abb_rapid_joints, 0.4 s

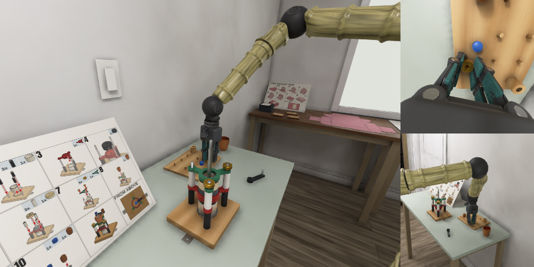R joints 109 52 30 92 -76 -45 -18, 724 -488 35, 1 0 -100, 72 -69 1, 24. Torso joints 751. Base. Camera 769 244 423, 0 -94 -35, -100 -1 3
MoveAbsJ [108.7,51.9,30.1,91.9,-76.3,-45.4,-17.8], vmax, fine, tool0;
g_MoveTo 23.5;
Set_torso [751.3];
Set_base [0.0,0.0,0.0];

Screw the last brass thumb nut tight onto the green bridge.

MoveAbsJ [109.8,51.9,29.8,92.6,-76.2,-46.0,-17.5], vmax, fine, tool0;
g_MoveTo 14.6;
